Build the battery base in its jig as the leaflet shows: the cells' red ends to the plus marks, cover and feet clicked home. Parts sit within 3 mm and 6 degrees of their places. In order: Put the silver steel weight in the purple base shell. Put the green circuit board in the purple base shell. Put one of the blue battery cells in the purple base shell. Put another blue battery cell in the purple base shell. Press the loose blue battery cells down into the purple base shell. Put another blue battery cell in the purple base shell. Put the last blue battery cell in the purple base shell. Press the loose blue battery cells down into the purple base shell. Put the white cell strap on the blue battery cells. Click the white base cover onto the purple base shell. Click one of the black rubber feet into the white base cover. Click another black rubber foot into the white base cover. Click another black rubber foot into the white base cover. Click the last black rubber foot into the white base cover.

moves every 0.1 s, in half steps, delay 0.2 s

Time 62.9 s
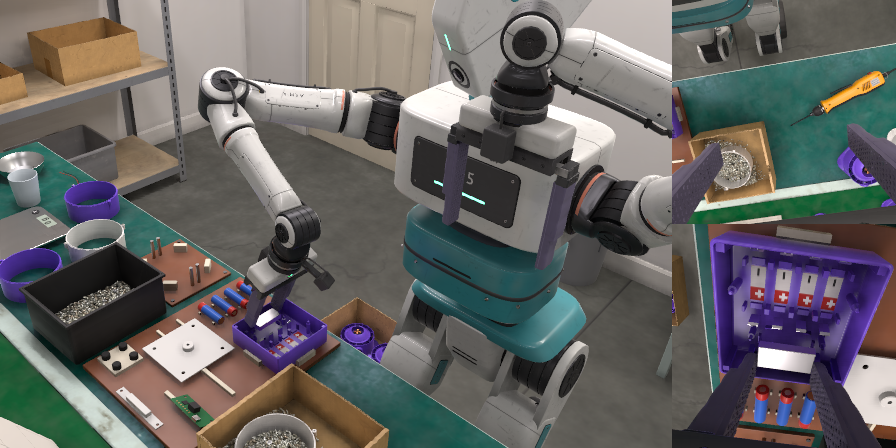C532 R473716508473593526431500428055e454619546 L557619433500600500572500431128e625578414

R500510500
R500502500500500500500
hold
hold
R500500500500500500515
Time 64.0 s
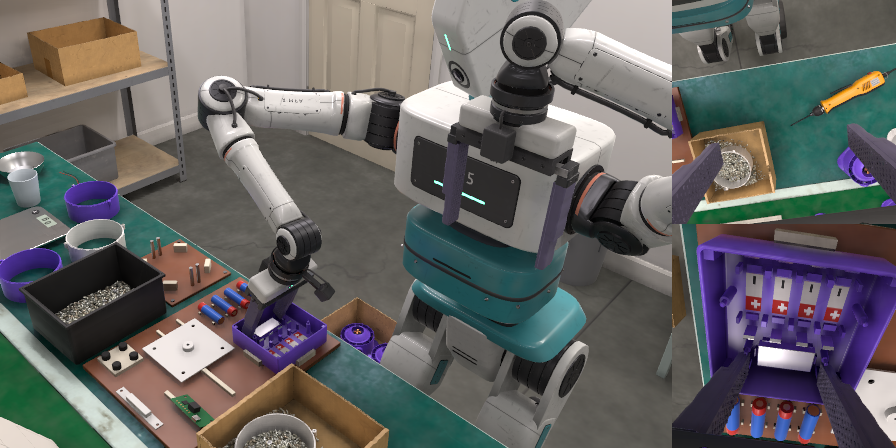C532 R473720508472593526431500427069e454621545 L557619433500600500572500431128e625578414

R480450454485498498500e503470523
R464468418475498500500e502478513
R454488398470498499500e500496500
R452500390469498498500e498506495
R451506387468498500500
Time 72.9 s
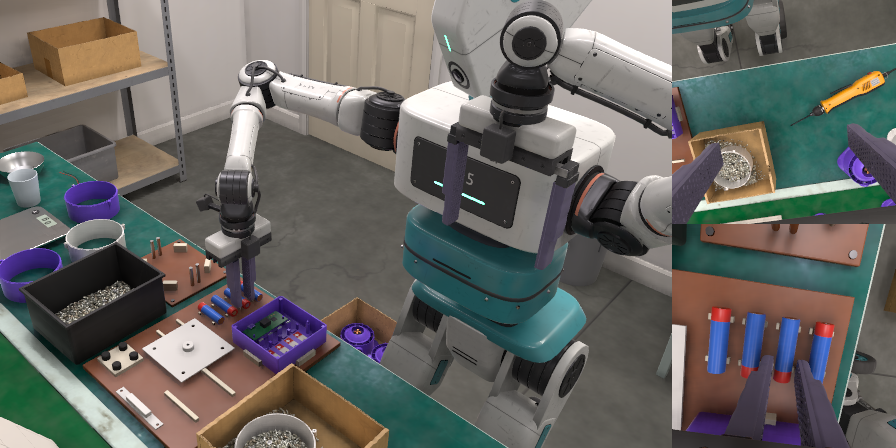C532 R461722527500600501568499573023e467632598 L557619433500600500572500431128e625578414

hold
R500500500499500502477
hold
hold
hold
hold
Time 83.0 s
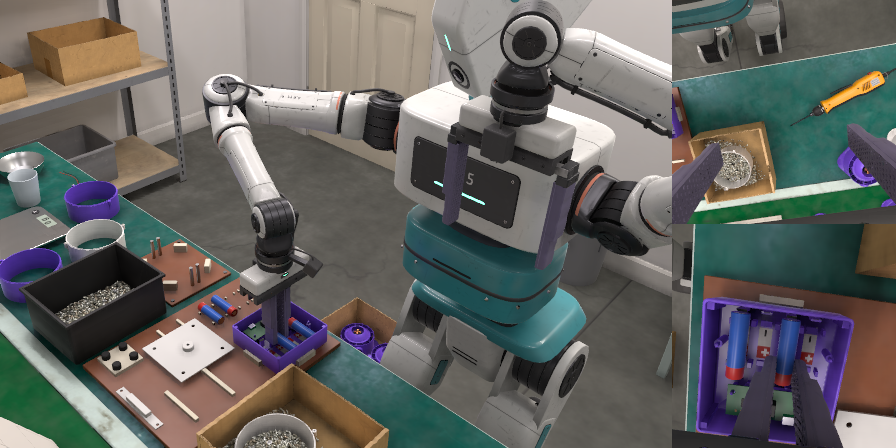C532 R481719497500600501432500427017e454627562 L557619434500600500572500431128e625578414

hold
hold
R500496500
R500484500
R502472501
R515476502
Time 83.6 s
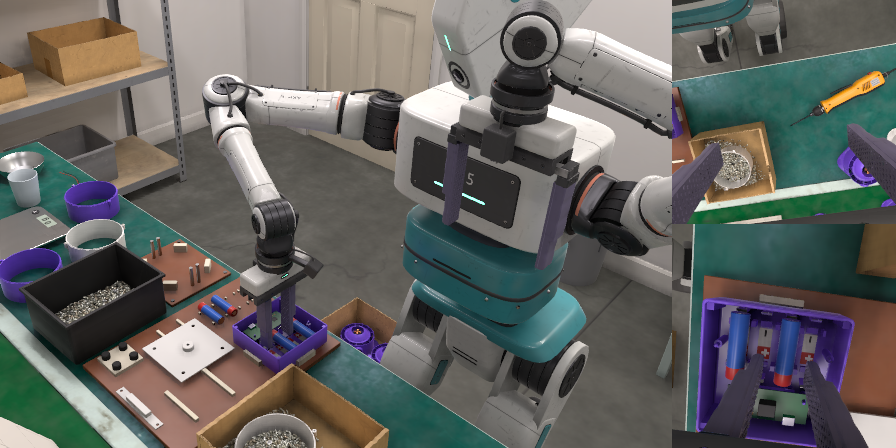C532 R481719497500600501432500427042e454627562 L557619433500600500572500431128e625578414

R528488504500498500500e499488493
R531500506
R531508506
R520516505
R506522501
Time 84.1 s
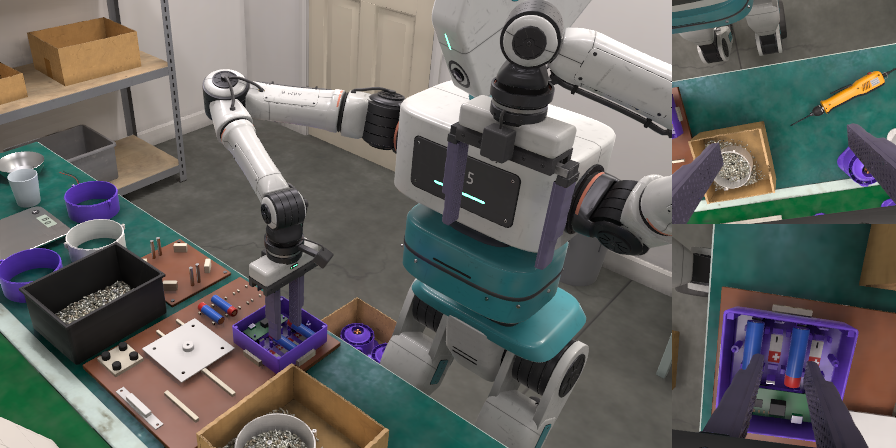C532 R485715498499600501432500426042e454624561 L557619433500600500572500431128e625577414

R503522499
R502526501
hold
hold
hold
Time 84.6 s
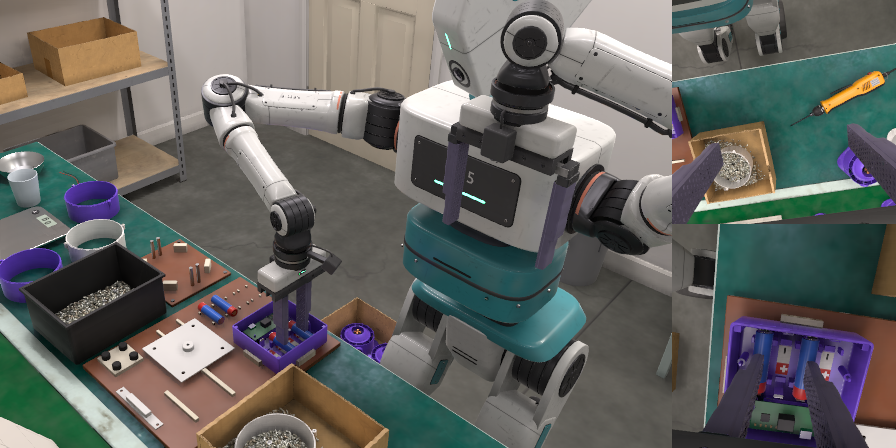C532 R488718498499600501432500426042e453626559 L558619434500600500572500431128e625577414

R498488503
R487462507500502500481
R454456520
R424470538500500500500
R407486547
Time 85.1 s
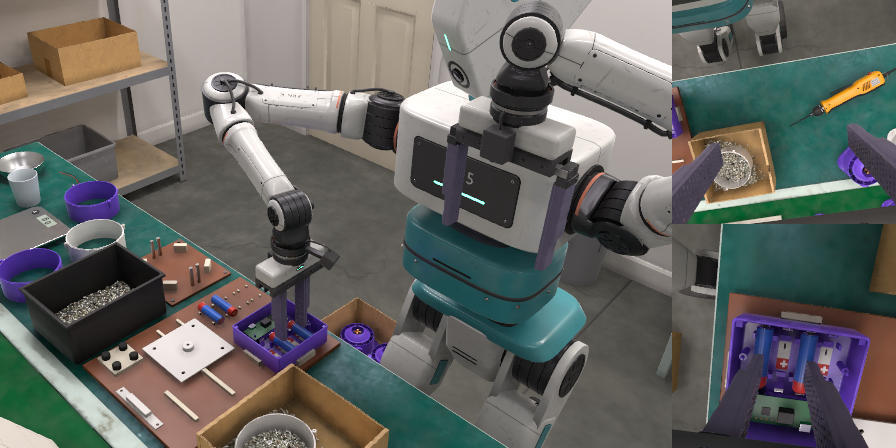C532 R487715499499600500432500427042e454625562 L557619433500600500572500431128e625578414

R402496548e523504577
R400500547e522504558
R401500545
R403502546
R410506546
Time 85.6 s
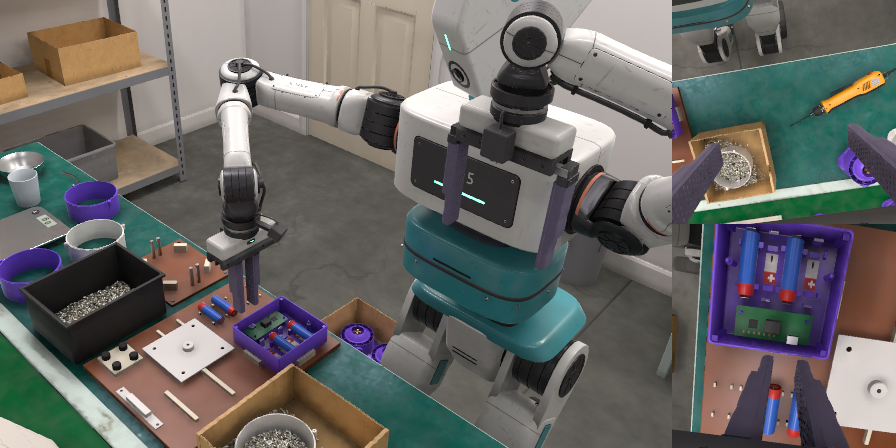C532 R462710511500600500432500427023e459626584 L557619433500600500572500431128e625578414

R438518532
R469528515
R488522505
hold
hold
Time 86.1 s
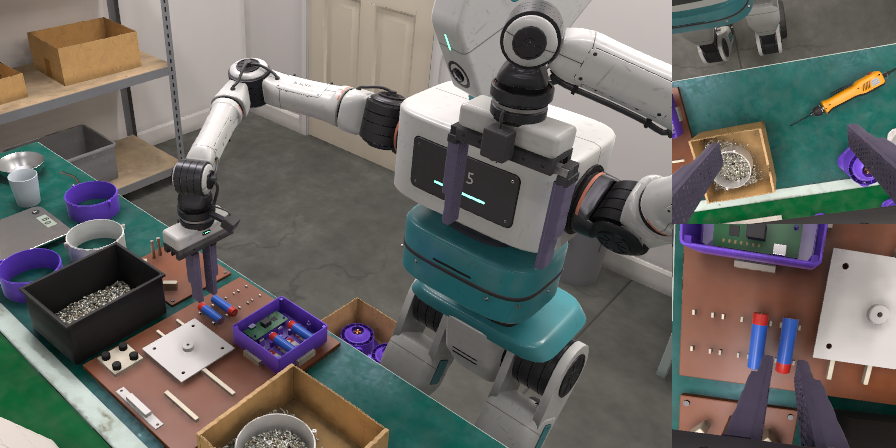C532 R443713520500600500432500427023e462628590 L557619434500600500572500431128e625578414

R501500498
R501504498
R501522498
R502538501498502499500
R502536501
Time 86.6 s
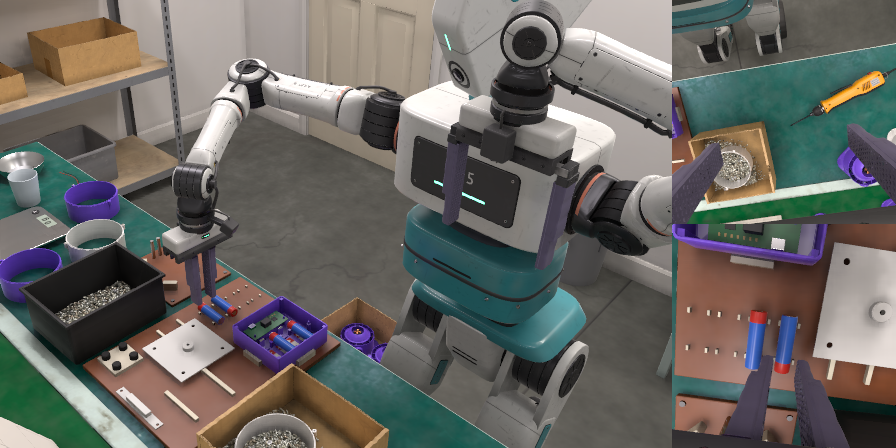C532 R442715520499600500432500427023e462629590 L557619433500600500572500431128e625578414

R500522500
R498510499500500500500
hold
hold
R502500501500500500477
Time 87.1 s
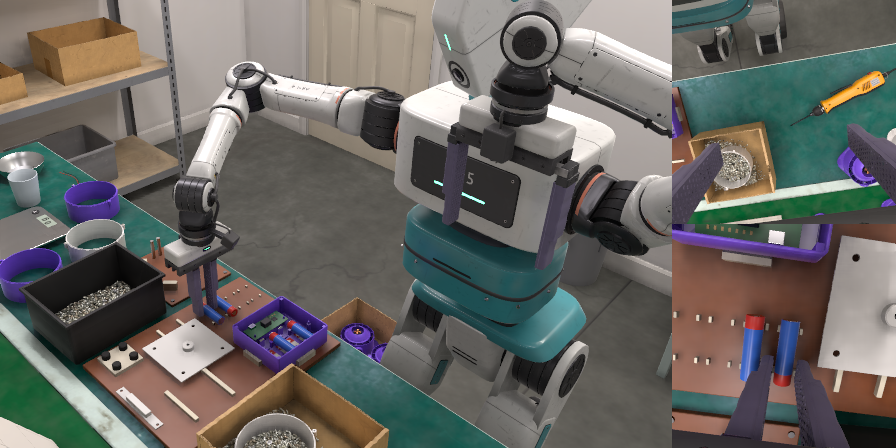C532 R442723520500600500431500427023e461630589 L557619433500600500572500431128e625578414

hold
hold
hold
hold
hold
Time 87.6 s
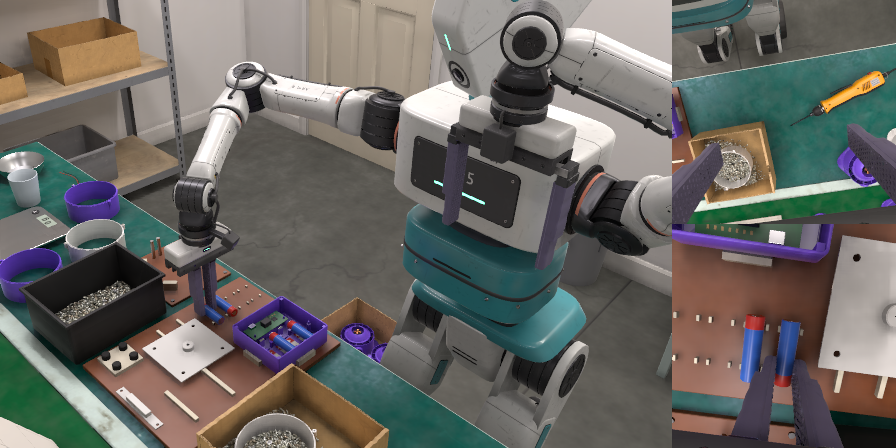C532 R443723521500600500431500427017e461630589 L557619433500600500572500431128e625578414

R500472500
R504442497
R523434479e499484497
R549444458e489478478
R567466441e481478460
R580488435e476482441
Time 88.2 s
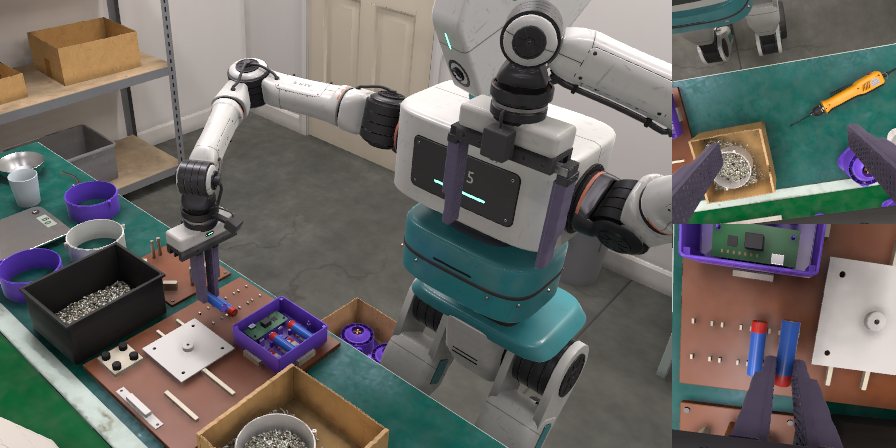C532 R446711517500600500431499427017e462628590 L557619434500600500572500431128e625577414

R584496432
R584498432
R581504433498498499500
R573512440
R548528460e491500442
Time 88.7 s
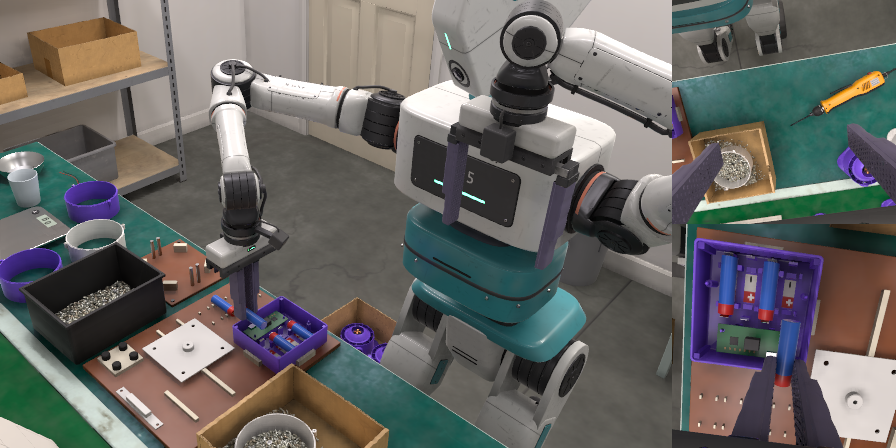C532 R468708499499600500431500427017e456623573 L557619434500600500572500431128e625577414

R520540484
R504526497
R500508500
hold
hold
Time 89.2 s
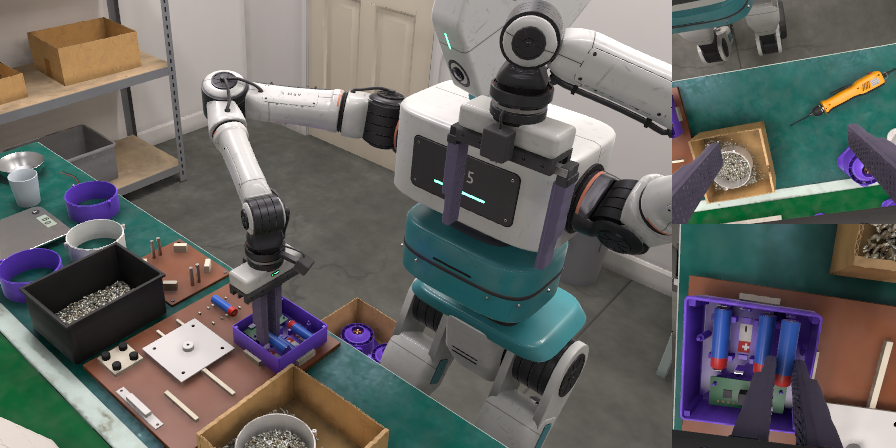C532 R477715492500600500432500427017e454624560 L557619434500600500572500431128e625577414

R497508501
R496518503
R499518502
R500512500
hold
hold
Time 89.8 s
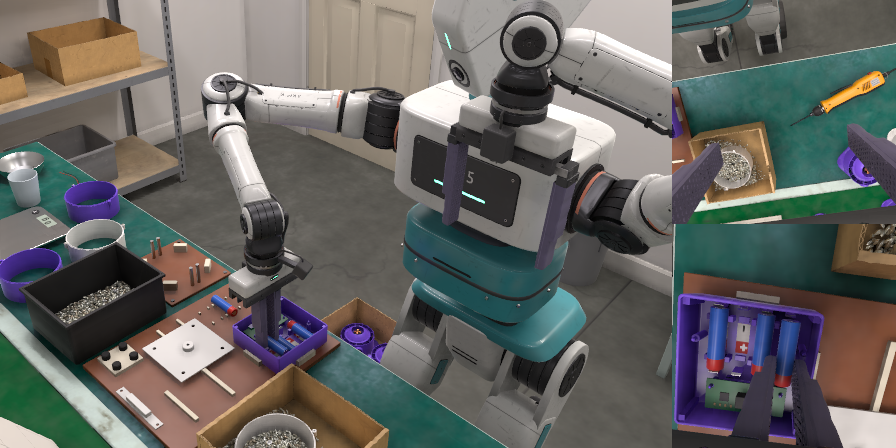C532 R477718492500600500432500427017e453625559 L557619433500600500572500431128e625577414

hold
R500500500500500500515
R500500500500500500506
hold
hold
hold
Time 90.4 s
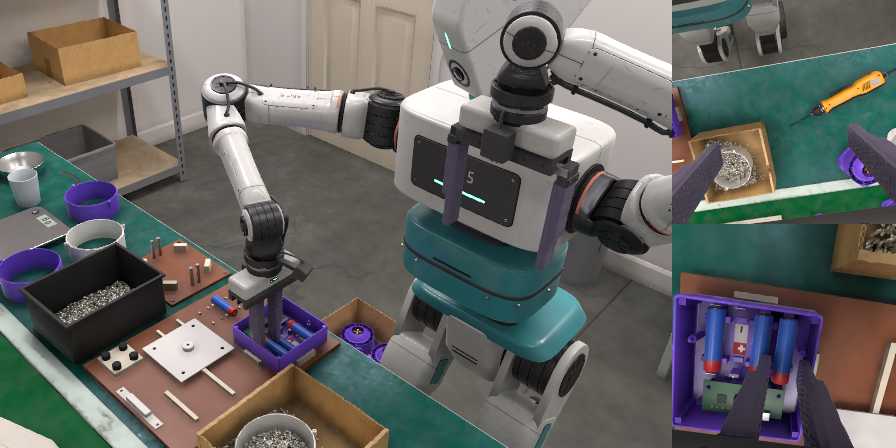C532 R477718492500600500432500427030e453626559 L557619433500600500572500431128e625577414

hold
R499488502500502500500
R498466503500504500500
R493456508500524500500
R487464515502562501500
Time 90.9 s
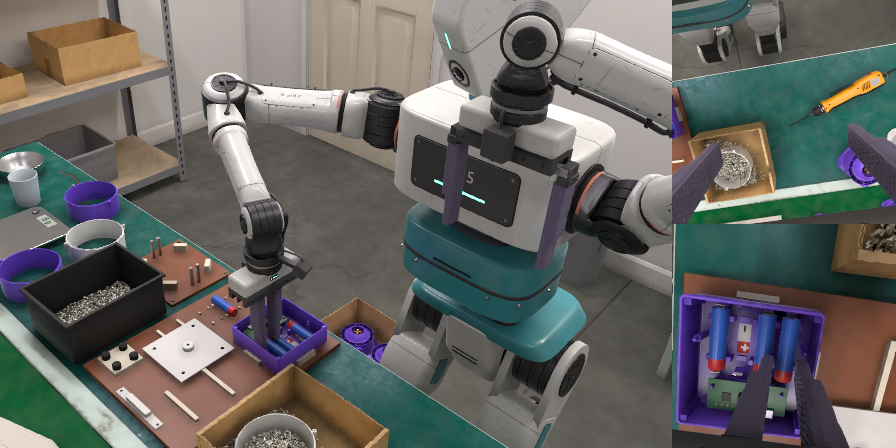C532 R476716493500600500431500427023e453625560 L557619433500600500572500431128e625577414

R483478522502588501500e505490528
R480490528500596500500e506496538
R478498531500596500500e507502541
R475502532500596500500e509504537
R475502532500596500500
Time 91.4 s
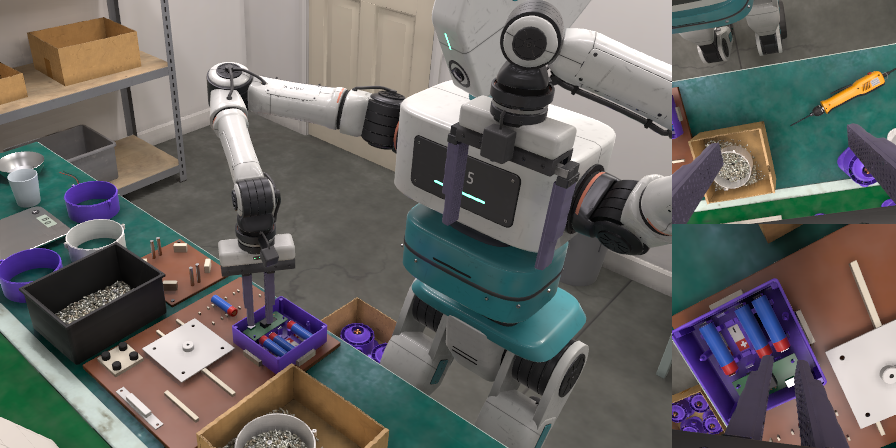C532 R472709498500600500401500487023e455623568 L557619433500600500572500431128e625577414

R475502532502596501500
R475502532502596501500
R476504530501596503500
R476504530501596503500e512504536
R475502532500596500500e514502533
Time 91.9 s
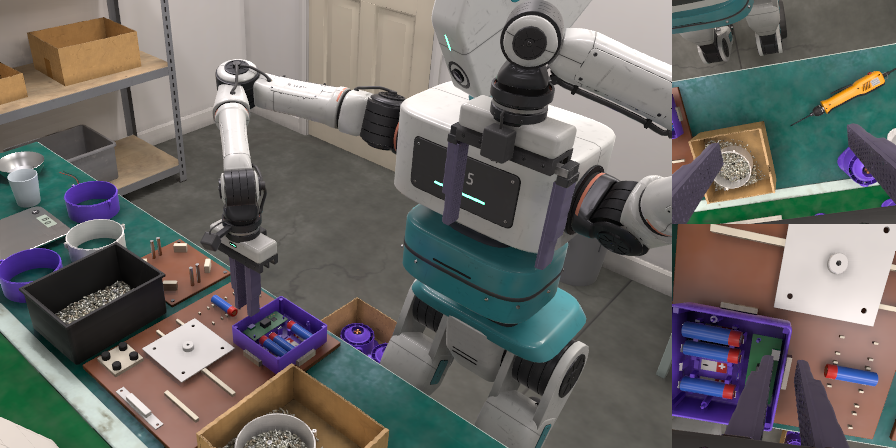C532 R465710507500600500430500572023e457625579 L557619433500600500572500431128e625578414

R473502531500596500500
R475504532502596501500
R476504530502596501500
R476504530500596500500
R481512526500584500500
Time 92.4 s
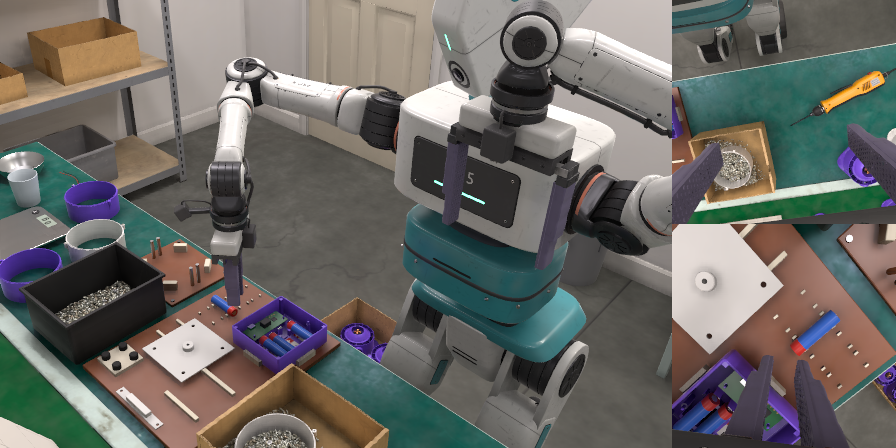C532 R459711516500600500515500599023e461627588 L557619433500600500572500431128e625578414

R488524516502562501500
R494524506502538501500
R499512502500516500500
hold
hold
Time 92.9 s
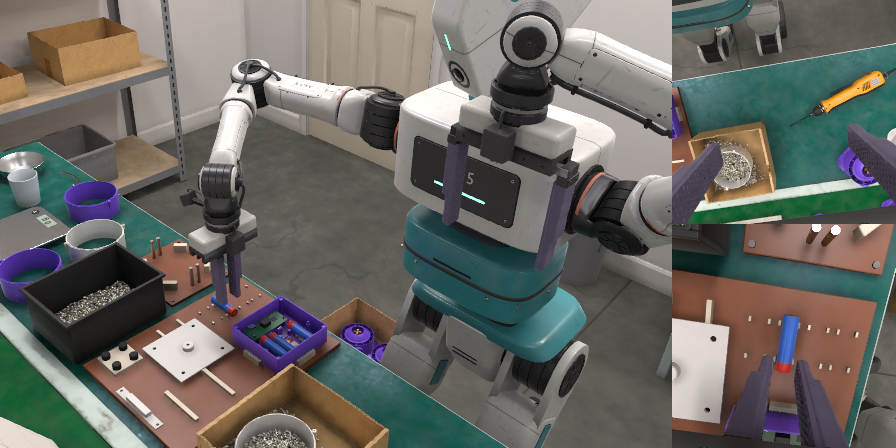C532 R455715520500600501568499573023e463630592 L557619433500600500572500431128e625578414

hold
R500522500
R502542501499498502500e497500489
R500538500
R499522497
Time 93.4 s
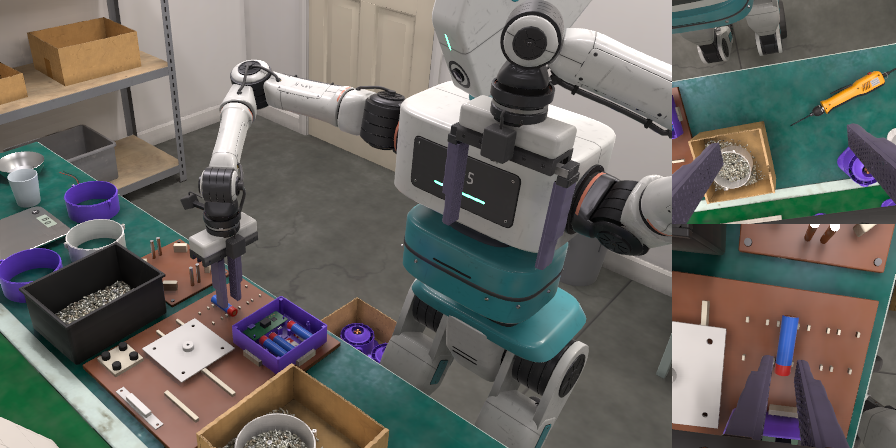C532 R455718521500600501568499573023e463630592 L557619434500600500572500431128e625578414

R500512500
hold
hold
R500498500500500500477
hold
hold
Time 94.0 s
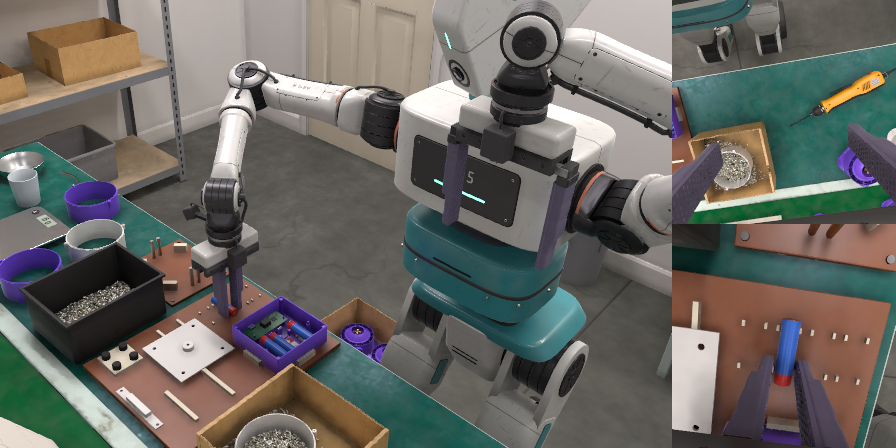C532 R455723521500600500568500573023e463630591 L557619433500600500572500431128e625577414

hold
hold
hold
hold
hold
